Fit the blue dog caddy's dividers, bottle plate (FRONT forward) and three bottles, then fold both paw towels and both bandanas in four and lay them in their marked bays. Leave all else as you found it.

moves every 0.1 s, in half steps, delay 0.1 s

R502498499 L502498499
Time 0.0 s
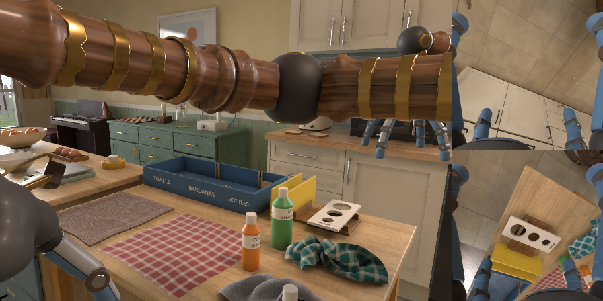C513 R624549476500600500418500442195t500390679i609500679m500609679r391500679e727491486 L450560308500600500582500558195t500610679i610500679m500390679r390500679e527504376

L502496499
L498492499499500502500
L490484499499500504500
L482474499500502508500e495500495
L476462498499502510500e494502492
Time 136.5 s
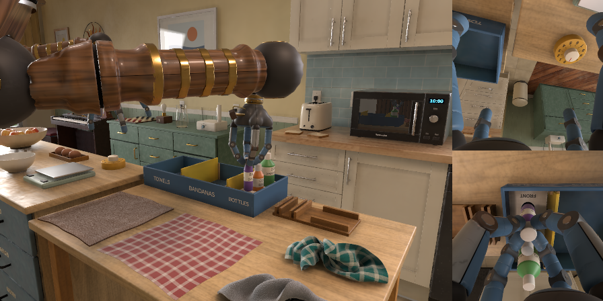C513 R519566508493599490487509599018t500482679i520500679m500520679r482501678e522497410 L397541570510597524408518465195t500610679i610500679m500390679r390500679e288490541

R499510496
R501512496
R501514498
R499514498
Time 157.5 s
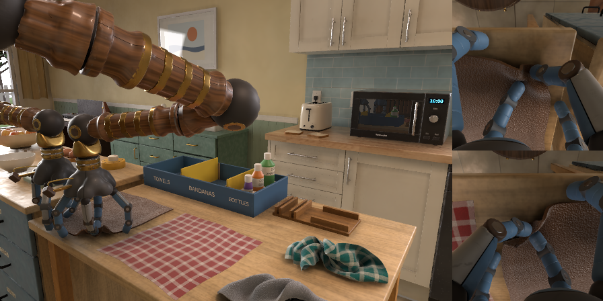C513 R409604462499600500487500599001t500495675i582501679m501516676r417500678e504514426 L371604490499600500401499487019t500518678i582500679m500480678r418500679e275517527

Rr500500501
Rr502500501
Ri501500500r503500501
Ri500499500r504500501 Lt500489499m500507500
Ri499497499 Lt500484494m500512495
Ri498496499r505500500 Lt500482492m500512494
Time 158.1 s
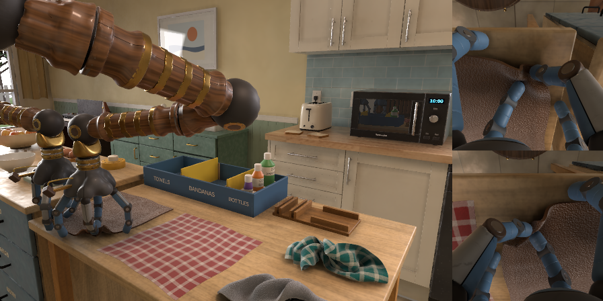C513 R409604462500600500487500599001t500496675i583501679m501517677r417500679e504514426 L371604490500600500401500487011t500513678i582500679m500482678r418500679e275517527

Ri497495499r506500500 Lt500484490m499514492
Lr499500500
Ri500502501r499500499 Li501500500m499512494
Ri500505502r497500499 Lr498500500
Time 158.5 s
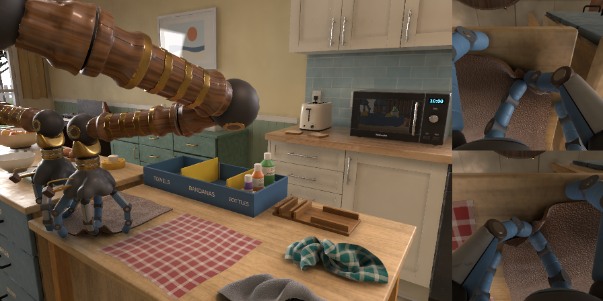C513 R409604462500600501487499599001t500495675i582497678m501516676r419500679e504514426 L371604490500600500401500487002t500506676i582500679m501485677r418500679e275518527

Ri499508502r495500499 Li502501500
Ri499509502r498500500 Lr497500500
Ri500508501r500500501
Ri501506501r502500501
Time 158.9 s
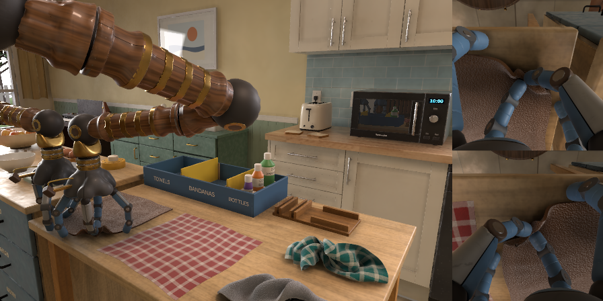C513 R408604462499600500486500599001t500495675i581502680m501516676r416500678e505514426 L371604490500600500401500487002t500506676i582500679m501485677r418500679e275517527

Ri502502500
Ri502498499r504500501
Ri502493498r505501501
R501502498i502490497r506501501 L498502499
R501500496i501489497r507501501 L498498499
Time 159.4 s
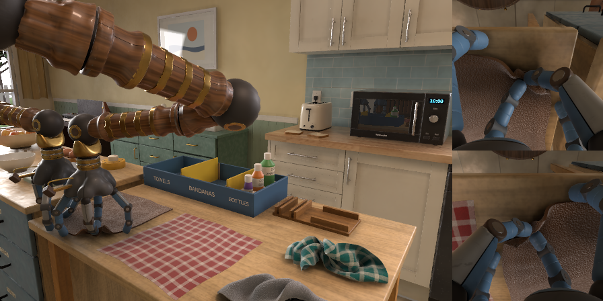C513 R409604462500600500487500599001t500496675i583501679m501516677r417500679e504514426 L371604490500600500401500487002t500506676i583500679m501484677r417500679e275517527

R503492497i500497499r506501500 L500492500i499500500r502500500
R503486497i499504501r503501499 L500488500
R503484497i499506502r497500499e506484502 L500484500r502500500
R503484497r495499500 L500482500
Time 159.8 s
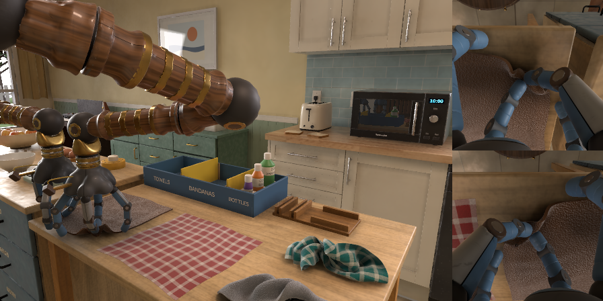C513 R409602462500600500487500599001t500496674i583497677m501517677r424501679e505513426 L371602490500600500401500487002t500506676i583501679m501484677r418500679e275516527

R504484499i499502501r495499500 L500482500
R504484499 L499484502
R506480502 L503482505
R507478504 L505478505
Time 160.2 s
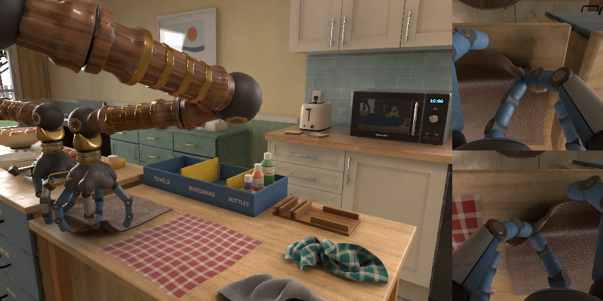C513 R410598462500600500487500599001t500496674i583500679m501516677r418500679e506510426 L371598491500600500401500487002t500506676i583501679m501484677r418500679e275514528

R507478504 L505478505
R509478504 L506478508
R509478504 L506478510
R509478504 L506478508
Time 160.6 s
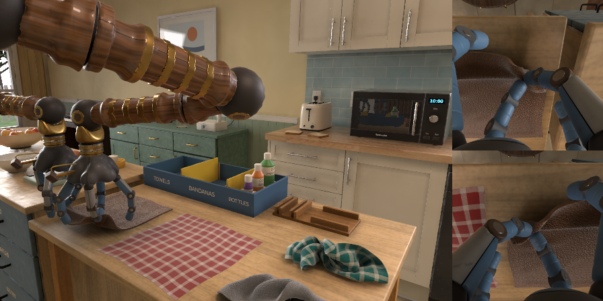C513 R412594464500600500487500599001t500496674i582500679m500516677r418500679e507507426 L372594493500600500401500487002t500506676i583501679m501484677r418500679e275511529

R509480504 L504478507
R509480506 L504480507
R505484503 L503486505
R504492501 L502492501
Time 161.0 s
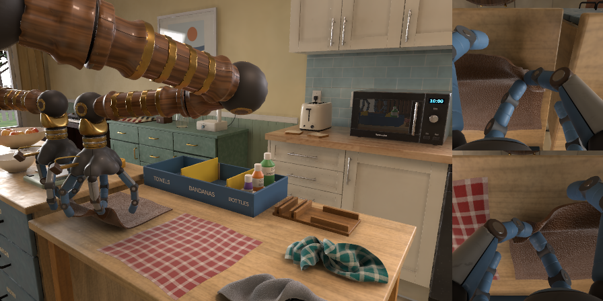C513 R413589466500600500487500599001t500496674i582500679m500517677r418500679e508505426 L373589495500600500401500487002t500506676i583501679m501484677r418500679e276509530

R502496499
L501498498
L501498498
hold
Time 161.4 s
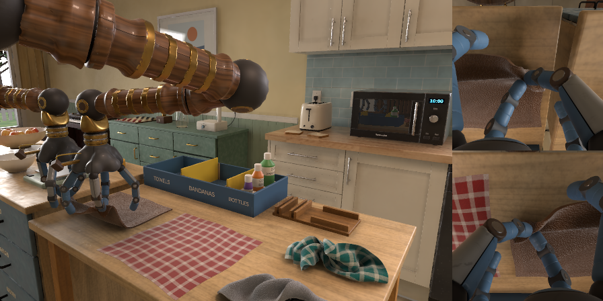C513 R414588466500600500487500599001t500496674i582500679m500517677r418500679e509505426 L373589496500600500401500487002t500506676i583501679m501484677r418500679e276509530

hold
R502498501e501492502 L502498501
R505496503 L505496503
R510494509 L510492509
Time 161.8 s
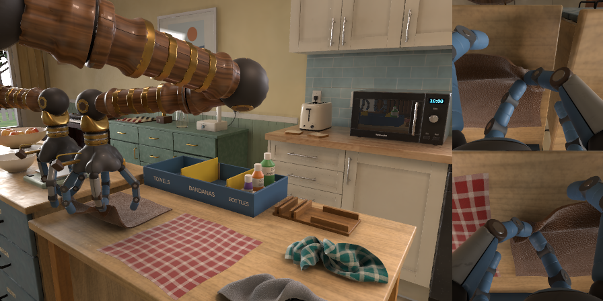C513 R414588467500600500487500599001t500496674i582500679m500516677r418500679e509503426 L374588497500600500401500487002t500506676i583501679m501484677r418500679e276509531

R513490514 L512490516
R518488519 L517488521
R519486522 L519486524
R521486522 L519484524
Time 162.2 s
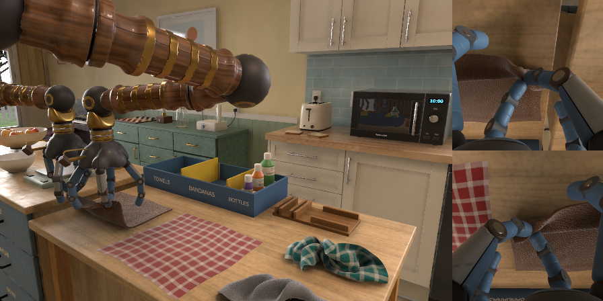C513 R418586471500600500487500599001t500496674i582500679m500516677r418500679e510501425 L377586501500600500401500487002t500506676i583501679m501484677r418500679e279507532

R521486522 L521486524
R521486524e504484499 L521488524
R521490524e504482501 L521490524
R521492524 L521492524
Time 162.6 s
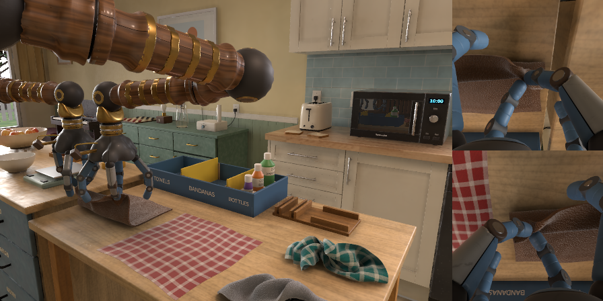C513 R422583477500600500487500599001t500496674i582500679m500517677r418500679e511498425 L381584507500600500401500487002t500506676i583501679m501484677r418500679e282505534

R522494525500502500500 L520494526502498499500
R522498525500508500500 L520496526502492499500
R521500524502512501500 L520500526500486500500e519500507
R521502524502514501500 L521504524500486500500
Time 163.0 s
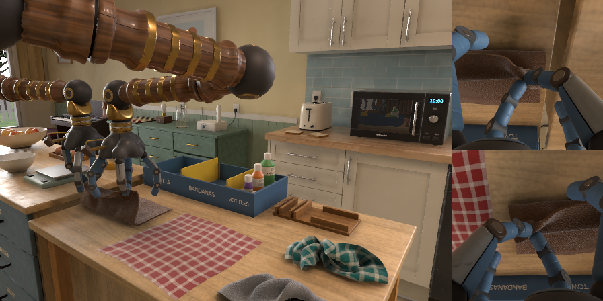C513 R426583482500600500491500600001t500496674i582500679m501517677r418500679e512498424 L385583513500600500401500483002t500506676i583501679m501484677r418500679e284505535

R522506525500516500500 L521506524502486501500
R521510522501516498500 L521508524502484501500
R521512524501514498500 L521510524500484500500
R519512524502514501500 L521512524501486498500
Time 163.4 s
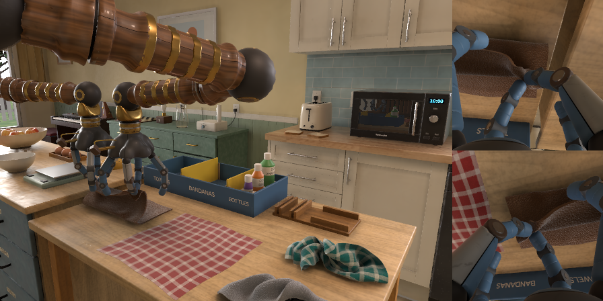C513 R432585489500600500503500600001t500496674i582500679m501516677r418500679e511500424 L390585520499600500405499470002t500506676i583501679m501484677r418500679e288507537

R519512522502514501500e498508499 L519512522502486499500
R520514520500512500500e497504503 L520514520502488501500
R519516522500508500500e495506505 L520516520500492500500
R519520522e495510503 L518518519
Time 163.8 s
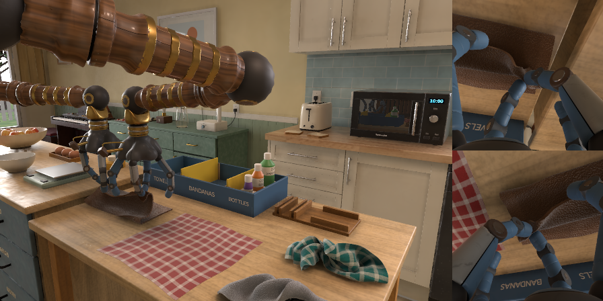C513 R436589494500600500512500599001t500496674i582500679m501516677r418500679e511501424 L395589525500600500408500462002t500506676i583501679m501484677r418500679e292510537

R518520519e495510503 L516520519
R514522516e492512506 L516522517
R514522516e493512504 L517522515
R513522514e495510503 L515520512
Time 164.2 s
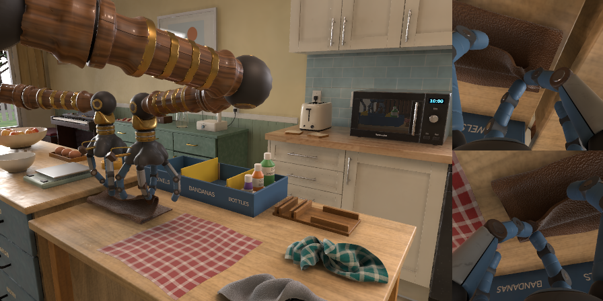C513 R439593498500600500512500599001t500496674i582500679m501516677r418500679e510503424 L398593529500600500408500462002t500506676i583501679m501484677r418500679e295511537

R511518511 L511518511
R508510508 L509512506
R505504505 L505504503
R502502501 L502502501r498500500
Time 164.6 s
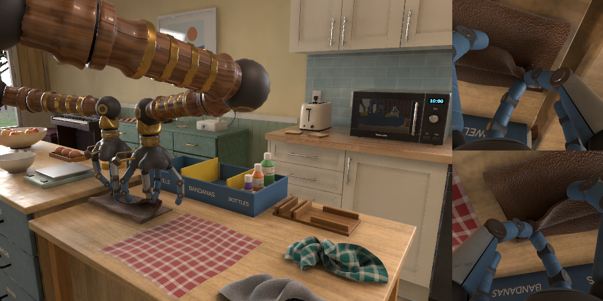C513 R441597501500600500512500599001t500496674i582500679m501517677r418500679e509504425 L401597531500600500408500462002t500506676i583501679m501484677r419500679e297513538

L501500498r496501500
Lr495501500
Lr493501500
Rt500494499i474500502m499510500r525500502 Lt500505498i474499502m498490500r525501503
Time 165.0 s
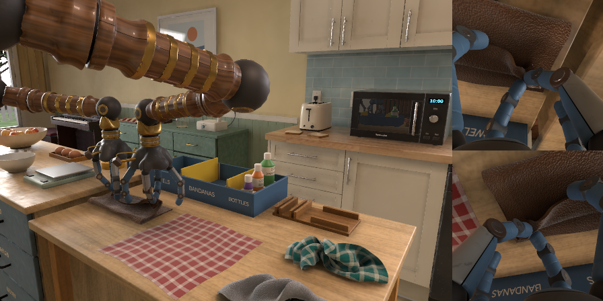C513 R441597501500600500512500599001t500496674i582500679m501516677r418500679e509505425 L401597531500600500408500462002t500506676i583501679m501484677r419500679e298513538

Rt500456503i461500500m499533501r539500500 Lt500544502i460499500m498466501r551500497
R502498499t500443501i470500499m499544500r529500499 L500498500t500552499i470500499m498455500r542500497
Rt500458503i491500498m500535501r509500498 Lt500542501i491500498m500463501r510500497
Rt500478502i509500499m500520501r491500499 Lt500520501i509500499m500479501r484500500
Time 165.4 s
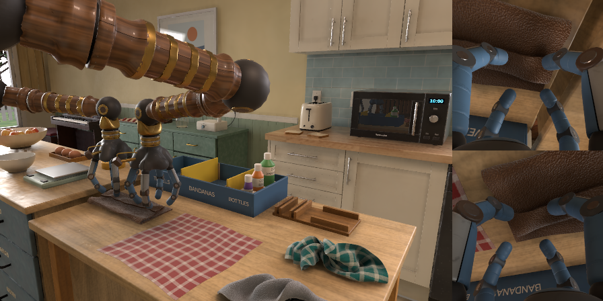C513 R442597502500600500512500599088t500446677i550500679m500554677r450500679e509504425 L401597532500600500408500462087t500553676i549500679m500446677r460500678e297513538

Rt500488502i516500500m500512502r484500500 L501498496t500511502i516500500m500488501r475500501
Rt500487500i517500500m500512501r483500500 Lt500512501i517500500m500489501r478500500
Lt500509501r486500500
Rm500505500r494500500
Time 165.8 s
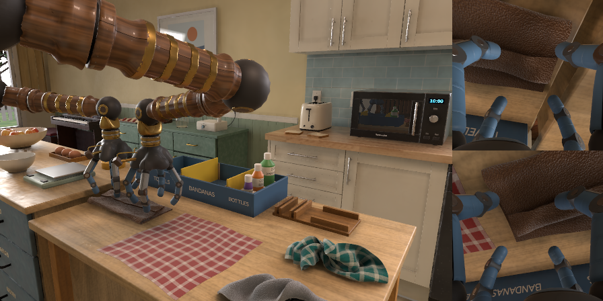C513 R442597502500600500512500599117t500431679i567500679m500568679r432500679e509504425 L401597532500600500408500462116t500568679i567500679m500432679r433500679e297513538

Rt500499500
hold
R501498498 L502498499
R502498501 L502498501
R503498503 L504498501
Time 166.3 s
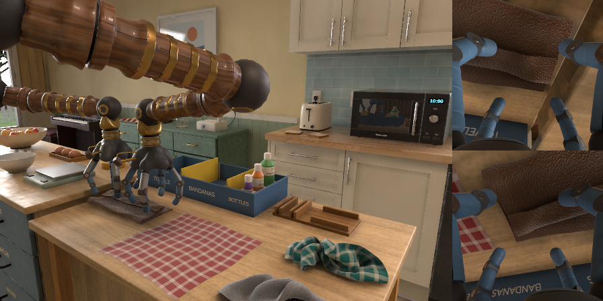C513 R442597502500600500512500599120t500430679i570500679m500569679r431500679e509504425 L401597532500600500408500462119t500570679i569500679m500431679r431500679e298513538

R504498501 L503498503
R502498501
R504496501 L502494501
R504484501 L504484501
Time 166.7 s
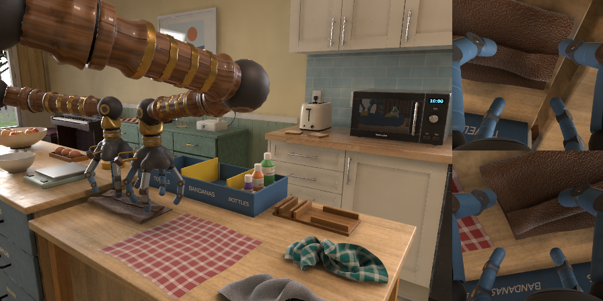C513 R442597503500600500512500599120t500430679i570500679m500569679r431500679e509504425 L402597533500600500408500462120t500570679i569500679m500431679r431500679e298513538

R504474501 L504474501
R502468501 L504470501e508480508
R502468501 L504468501
R502468501 L504466501
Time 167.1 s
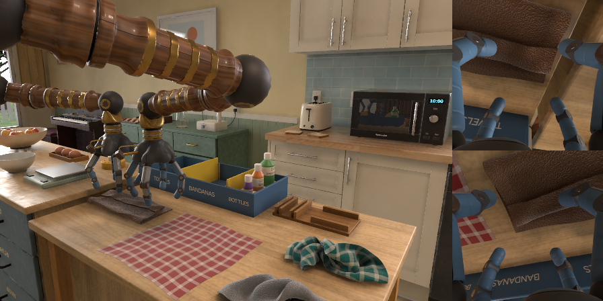C513 R443591504500600500512500599120t500430679i570500679m500569679r431500679e510501425 L402591534500600500408500462120t500570679i569500679m500431679r431500679e299509539

R502468501 L502466501
R502466501 L502466501
R502468499e503480503 L502468501
R502468501e503476505 L504468501
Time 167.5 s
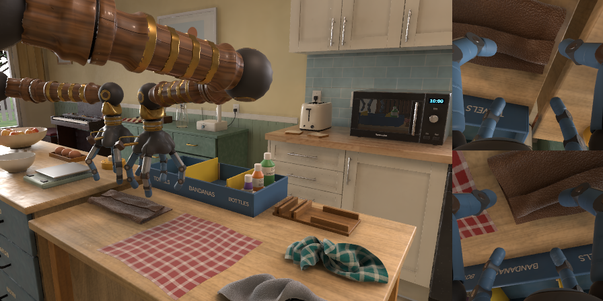C513 R443585504500600500512500599120t500430679i570500679m500569679r431500679e510499426 L403585534500600500408500462120t500570679i569500679m500431679r431500679e299507540

R502468501 L504468501
R502476499 L502476499
R502486499 L501486498
R501492498 L501492498
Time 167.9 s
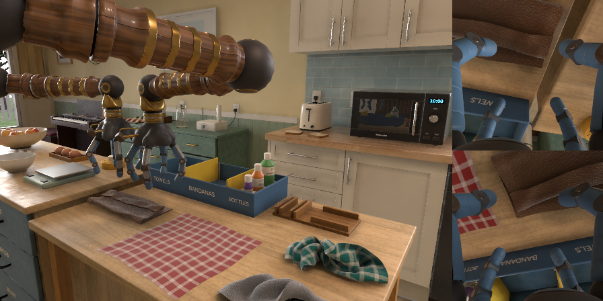C513 R444579505500600500512500599120t500430679i570500679m500569679r431500679e511494426 L403579535500600500408500462120t500570679i569500679m500431679r431500679e299504541

hold
hold
R498502493 L498500493
R495504488 L495502488
R488506482 L489506480
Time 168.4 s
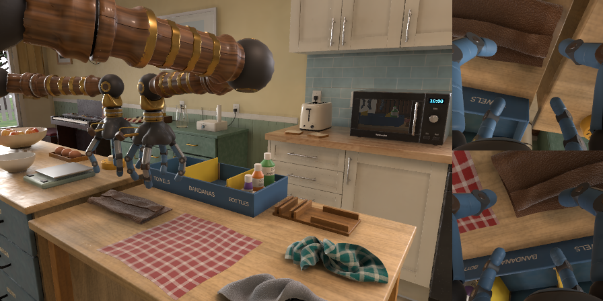C513 R444579504500600500512500599120t500430679i570500679m500569679r431500679e511495426 L403579535500600500408500462120t500570679i569500679m500431679r431500679e299504541

R484510475 L482510473e491506496
R477514469 L476514467e485506494
R476516467 L474516464
R474518466 L475516462
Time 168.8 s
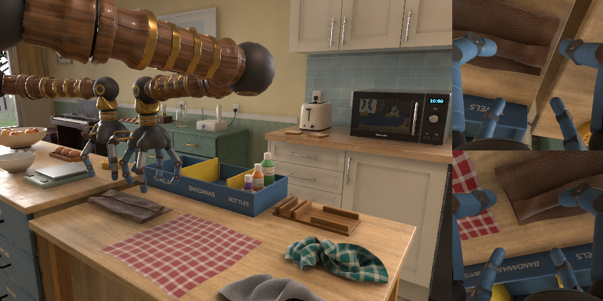C513 R439582499500600500512500599120t500430679i570500679m500569679r431500679e511497425 L399582529500600500408500462120t500570679i569500679m500431679r431500679e295506539

R476518467 L473516462
R476516465e499510498 L472516464
R476516465e499510498 L474516464
R477514469e496512501 L478514465
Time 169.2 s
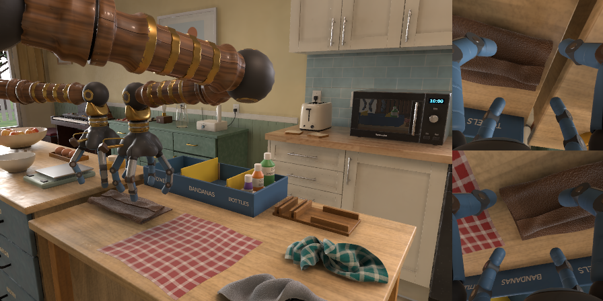C513 R434586492500600500512500599120t500430679i570500679m500569679r431500679e511500424 L393586522500600500408500462120t500570679i569500679m500431679r431500679e289509536

R480514472e498510499 L481512470
R487508480e498508499 L487508480
R493504488 L491506485
L496502491
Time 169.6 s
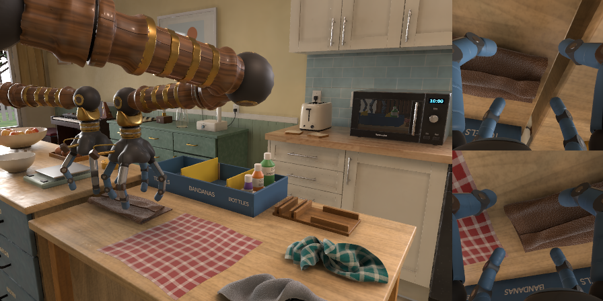C513 R430588488500600500513500599120t500430679i570500679m500569679r431500679e511502424 L389589516500600500408500462120t500570679i569500679m500431679r431500679e287511535

hold
hold
Rt500514500i514500500m500488500
Rt500518501m500494503
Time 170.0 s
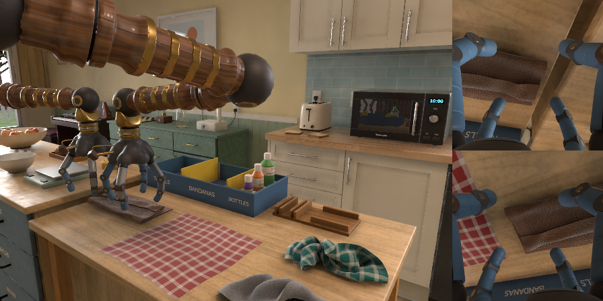C513 R430589487500600500512500599119t500431679i570500679m500569679r431500679e511502424 L389589516500600500408500462120t500570679i569500679m500431679r431500679e287511535

Rt500518500i513500500m500494503
Rt500514500m500494503
Rm500494502
Rm500494502
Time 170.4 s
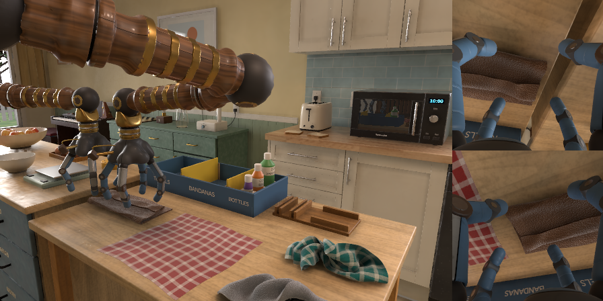C513 R430589487500600500512500599088t500453679i584500679m500560682r431500679e511502424 L389589516500600500408500462120t500570679i569500679m500431679r431500679e287511535

Rm500493502
Rm500493502
Rm500491501
Rm500489500
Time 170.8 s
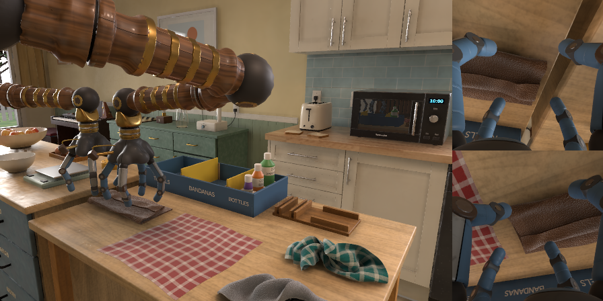C513 R430589487500600500512500599078t500455679i585500679m500553685r431500679e511502424 L389589516500600500408500462120t500570679i569500679m500431679r431500679e287511535

Rm500488499
Rm500488498
Rm500488498 Lt500486500i514500500m500511500
Rm500488498 Lt500482500m500506503
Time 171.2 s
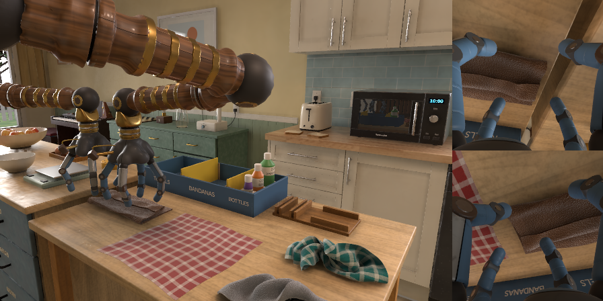C513 R430589487500600500512500599064t500455679i585500679m500539684r431500679e511502424 L389589516500600500408500462119t500569679i570500679m500431679r431500679e287511535

Rm500489498 Lt500482500i513500500m500506503
Rm500488497 Lt500486500m500506503
Rm500489497 Lm500506502
Lm500506502
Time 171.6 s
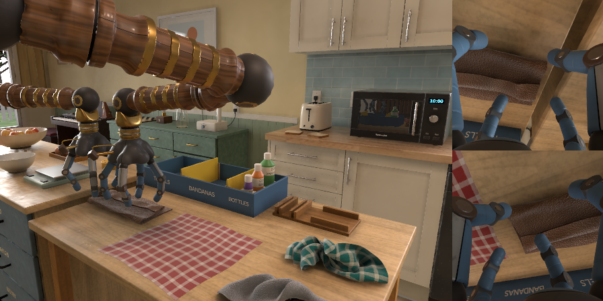C513 R430589487500600500512500599051t500455679i585500679m500526681r431500679e511502424 L389589516500600500408500462088t500547679i584500679m500439682r431500679e287511535

Lm500507502
Lm500507502
Lm500508501
Lm500509500
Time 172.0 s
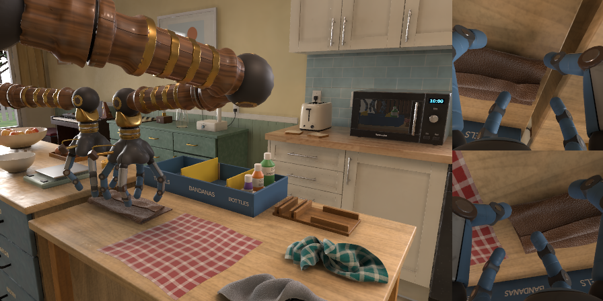C513 R430589487500600500512500599045t500455679i585500679m500520679r431500679e511502424 L389589516500600500408500462078t500545679i584500679m500447684r431500679e287511535

Lm500511500
Lm500511499
Lm500511499
R499500498 Lm500512498
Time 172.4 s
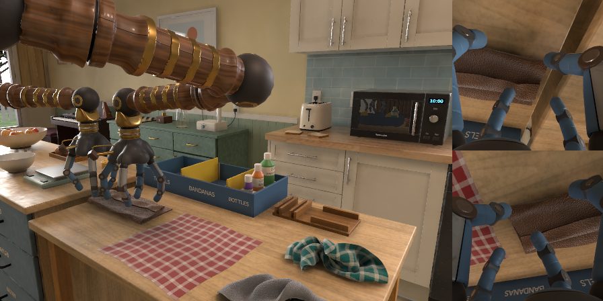C513 R430589487500600500512500599045t500455679i585500679m500520679r431500679e511502424 L389589516500600500408500462066t500545679i584500679m500459684r431500679e287511535

R501504498502500501500 L500502500m500512498
R503508497502498501500 L501508502501502498500m500512497
R505512495504494499500 L501512502501506496500m500512497
R505516497504492499500 L501516504503508495500m500509497
